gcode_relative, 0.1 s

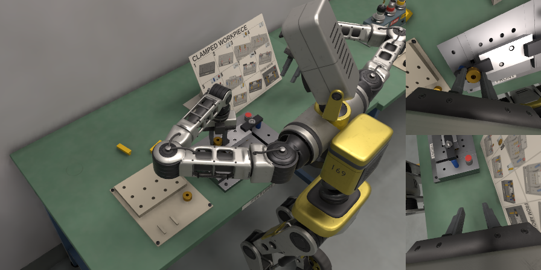R 351 -259 150, 4 50 -86, 100 -8 0, 41. L 337 152 112, 0 0 -100, -65 -76 0, 31. Base. Camera -303 875 1185, 48 -48 -74, -71 -71 1

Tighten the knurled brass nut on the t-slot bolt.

T2 G91 G1 X0.3 Y0.3 Z-0.1 A0.0 B0.0 C-12.1 S25.1
